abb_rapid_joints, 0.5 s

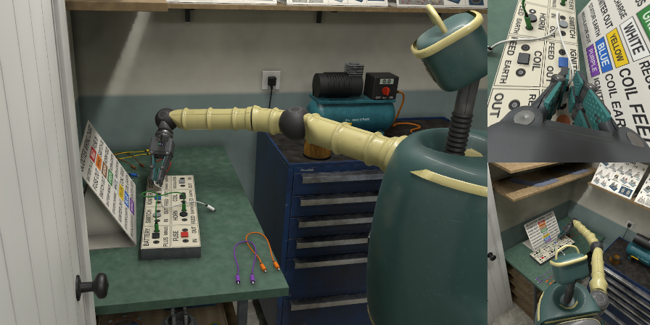R joints 92 24 76 38 -33 -91 -100, 975 -169 84, -25 67 -70, 93 36 0, 11. Torso joints 595. Base. Camera 31 1132 813, 39 -84 -38, -90 -44 4
MoveAbsJ [92.4,23.7,75.6,38.0,-33.0,-90.7,-99.8], vmax, fine, tool0;
g_MoveTo 10.7;
Set_torso [594.7];
Set_base [0.0,0.0,0.0];

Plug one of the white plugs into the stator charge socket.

MoveAbsJ [92.0,23.2,75.4,36.2,-32.9,-91.6,-100.8], vmax, fine, tool0;
g_MoveTo 7.0;
